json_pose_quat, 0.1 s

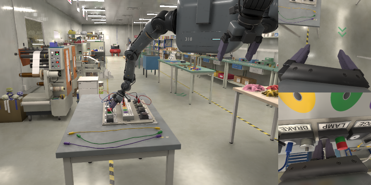R -76 -740 881, 47 -38 -79, 62 78 0, 13. L 307 182 1353, -41 -28 -87, -57 82 0, 94. Base. Camera 1130 310 1408, -81 -53 -24, -55 84 1
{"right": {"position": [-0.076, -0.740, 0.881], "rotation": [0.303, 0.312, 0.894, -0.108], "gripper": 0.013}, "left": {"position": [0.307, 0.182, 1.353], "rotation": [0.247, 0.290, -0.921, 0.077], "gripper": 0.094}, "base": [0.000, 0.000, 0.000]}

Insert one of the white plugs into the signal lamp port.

{"right": {"position": [-0.076, -0.740, 0.880], "gripper": 0.024}, "left": {"position": [0.307, 0.182, 1.352]}}
